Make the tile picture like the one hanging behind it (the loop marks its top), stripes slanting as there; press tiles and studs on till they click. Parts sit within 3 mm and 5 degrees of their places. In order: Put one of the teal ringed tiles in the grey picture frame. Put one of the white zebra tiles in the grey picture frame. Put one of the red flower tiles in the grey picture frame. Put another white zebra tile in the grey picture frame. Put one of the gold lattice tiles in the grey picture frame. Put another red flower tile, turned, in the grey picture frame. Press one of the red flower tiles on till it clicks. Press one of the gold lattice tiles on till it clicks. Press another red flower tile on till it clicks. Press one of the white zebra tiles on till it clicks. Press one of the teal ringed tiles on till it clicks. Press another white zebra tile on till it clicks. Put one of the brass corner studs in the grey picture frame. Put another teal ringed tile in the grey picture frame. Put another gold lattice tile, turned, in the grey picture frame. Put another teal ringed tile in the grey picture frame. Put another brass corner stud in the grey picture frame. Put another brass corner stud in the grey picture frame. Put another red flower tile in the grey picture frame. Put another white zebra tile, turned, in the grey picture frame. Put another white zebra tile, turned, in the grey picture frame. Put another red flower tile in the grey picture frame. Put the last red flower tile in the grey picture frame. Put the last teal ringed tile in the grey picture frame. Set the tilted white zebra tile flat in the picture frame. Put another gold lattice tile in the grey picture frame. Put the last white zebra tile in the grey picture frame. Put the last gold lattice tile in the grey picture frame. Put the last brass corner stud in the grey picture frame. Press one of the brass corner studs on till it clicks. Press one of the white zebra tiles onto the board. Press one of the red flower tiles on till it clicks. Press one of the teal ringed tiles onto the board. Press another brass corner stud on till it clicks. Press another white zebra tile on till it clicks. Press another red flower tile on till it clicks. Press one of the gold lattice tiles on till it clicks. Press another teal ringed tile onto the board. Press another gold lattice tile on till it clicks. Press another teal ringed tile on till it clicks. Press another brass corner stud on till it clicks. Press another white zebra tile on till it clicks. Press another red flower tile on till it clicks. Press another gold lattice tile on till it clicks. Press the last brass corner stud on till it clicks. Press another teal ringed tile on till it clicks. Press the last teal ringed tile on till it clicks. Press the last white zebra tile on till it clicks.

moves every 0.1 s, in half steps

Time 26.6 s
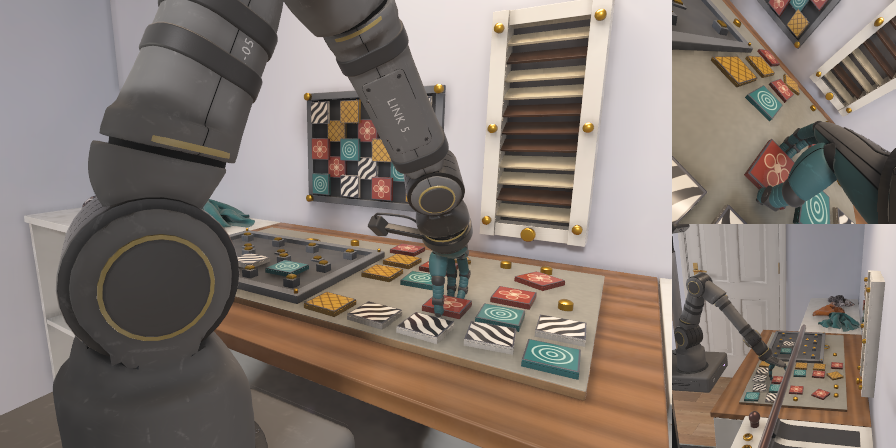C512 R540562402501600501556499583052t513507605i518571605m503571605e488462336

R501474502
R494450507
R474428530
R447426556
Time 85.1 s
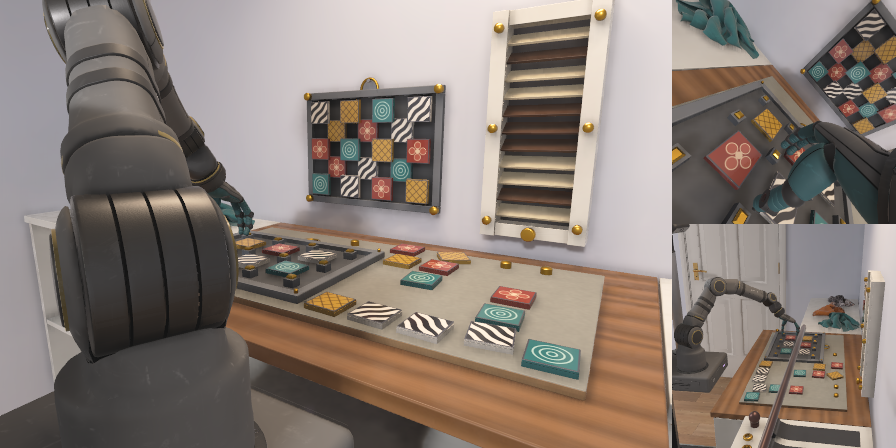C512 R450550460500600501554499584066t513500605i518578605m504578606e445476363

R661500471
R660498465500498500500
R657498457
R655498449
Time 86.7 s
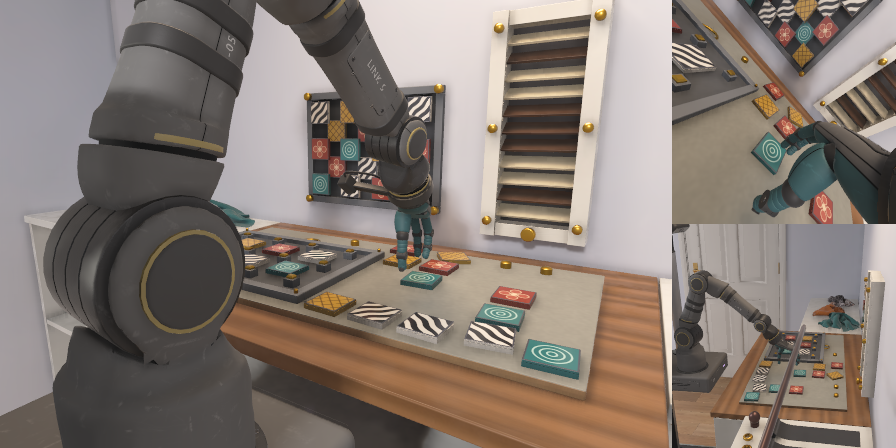C512 R531550416500600501551499586066t513500605i518579605m504578606e480461340

R598500365
R593500364
R587500360500498500500
R581500358
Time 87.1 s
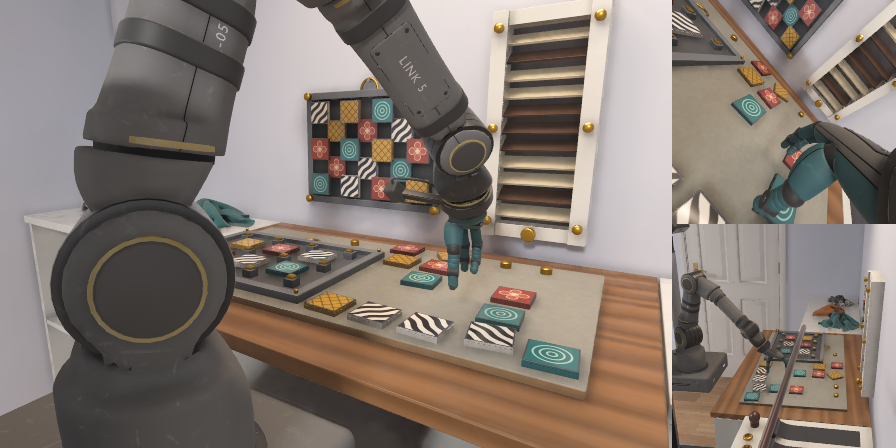C512 R545550396500600501551499586066t513500605i518579605m504578606e483460332

R575500354
R570504352
R563510356499498498500
R553518373
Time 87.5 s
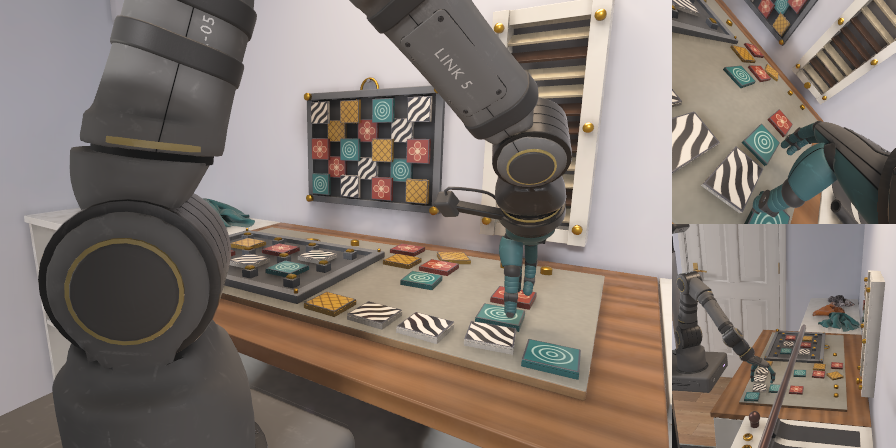C512 R555551374500600501550499587066t513500605i518579605m504578606e484460327

R541524399
R527522434
hold
hold
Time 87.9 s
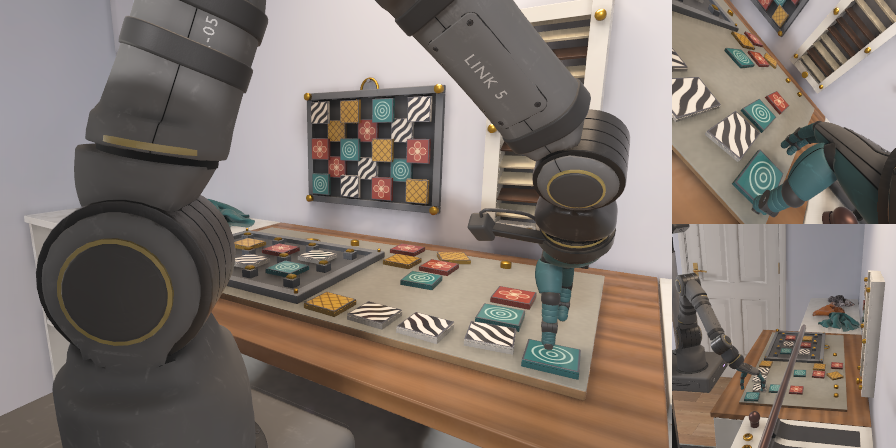C512 R559554364501600501550499587066t513500605i518579605m504578606e487461325

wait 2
R500500500
R500502500
R500518500
R501534502
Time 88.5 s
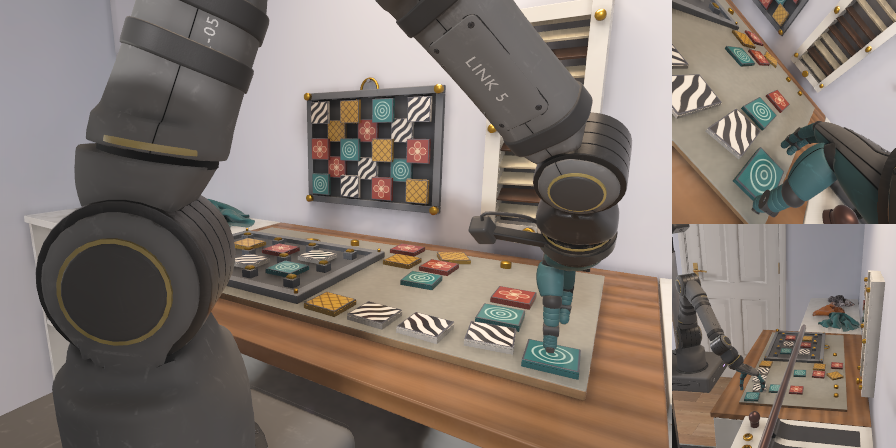C512 R559555363501600501550499587066t513500605i518579605m504578606e488461325

R501546502
R501546502t500502500i500498500m500498500
R500534500t500504500i500495500m500496500
Rt500504500
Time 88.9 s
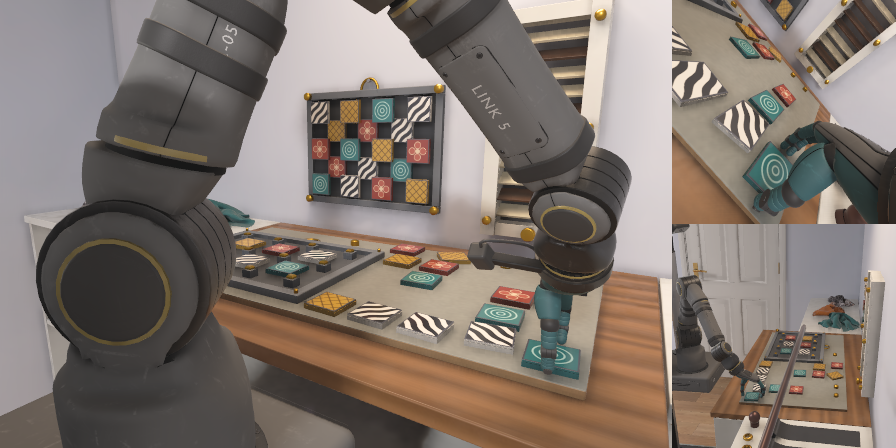C512 R559561364501600501550499587061t513502605i518576605m504576606e492462325

R500510500t500504500i500495500m500495500
Rt500504500i500495500m500495500
Rt500504500i500495500m500495500
Rt500504500i500495500m500495500
Rt500499500i500501500m500495500
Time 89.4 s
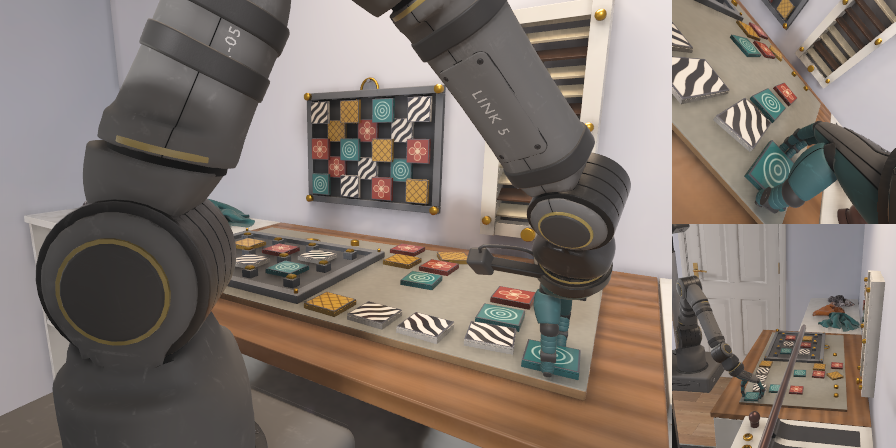C512 R559562364501600501550499587054t513505605i518571605m504571606e493463325

Rt500504500i500498500m500499499
Rt500510500i500495500m500498499
Rt500516499i500491499m500497499
Rm500496499
Rt501515499i500491499m500494499
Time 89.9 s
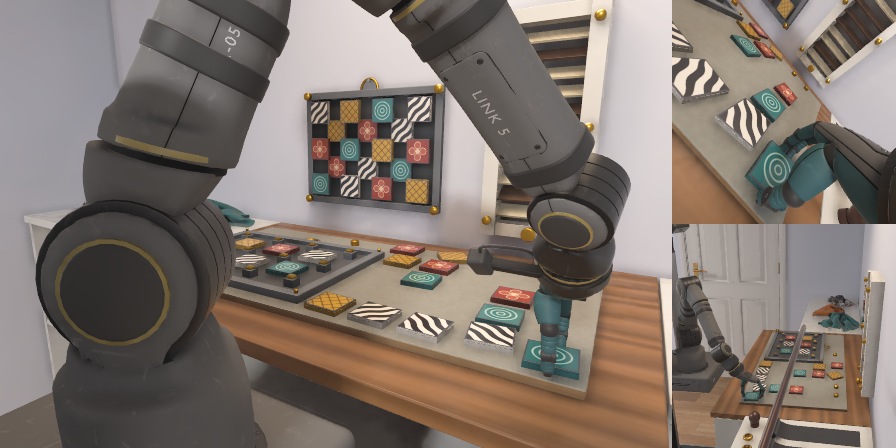C512 R559562364501600501550499587052t513506605i518570605m504570605e493463325

Ri499490499
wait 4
R498502501
hold
hold
hold
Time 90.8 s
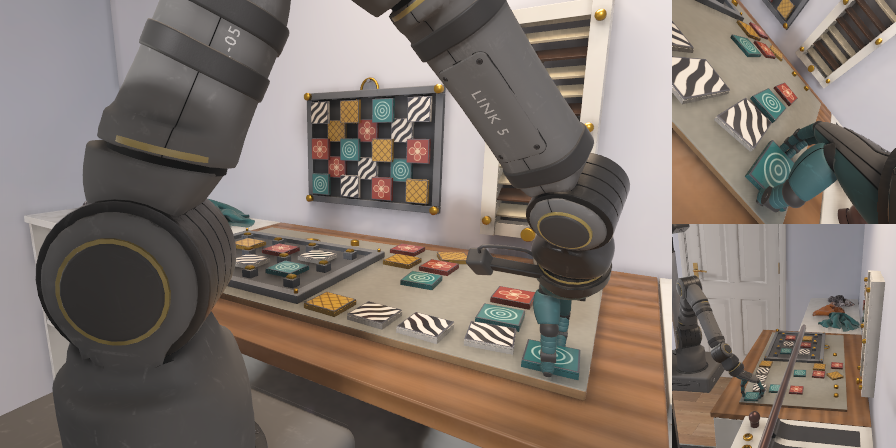C512 R559562364501600501550499587051t512506605i517570605m504570605e492463325

R499474503
R496448511
R483428543
R469426579
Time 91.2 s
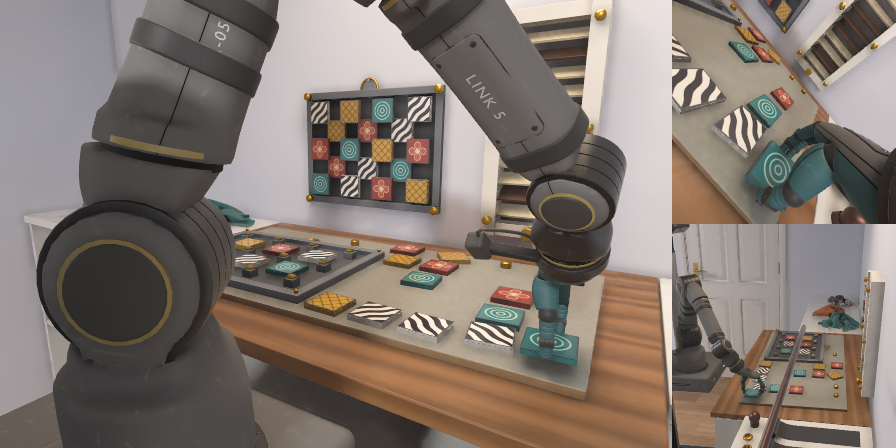C512 R559557365501600501550499587051t513506605i517570605m504570605e489461325

R450446614
R438468635501502502500
R429486644
R421496648
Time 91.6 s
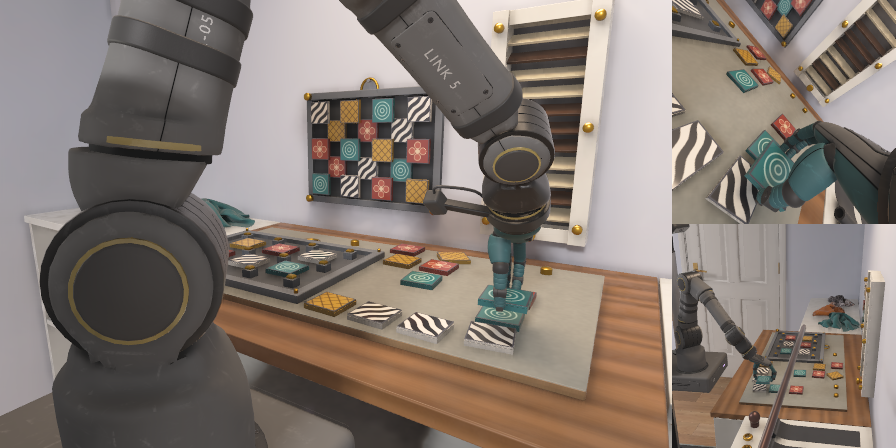C512 R551550382500600501550499586051t513506605i517570605m504570605e482460328

R416498646500502500500
R411498644
R405498642
R402500639502502499500
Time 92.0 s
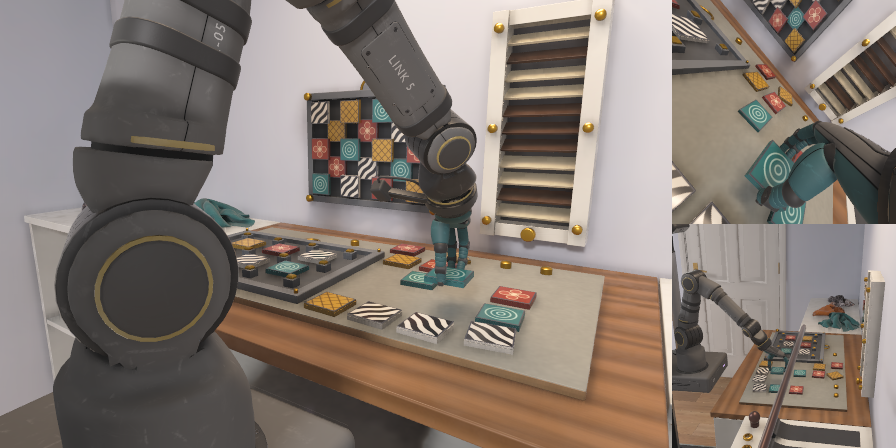C512 R538550403500600500551500586051t513506605i517570605m504570605e481460333

R397500634
R394500632
R388500628503502501500
R382500624
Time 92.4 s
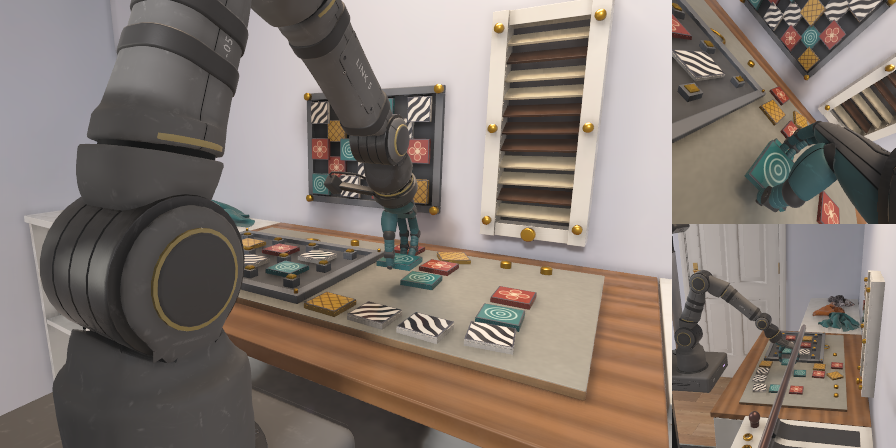C512 R523550423500600500551500586051t513506605i517570605m504570605e478461342

R377500620
R373500615500504500500
R370498610
R368498604
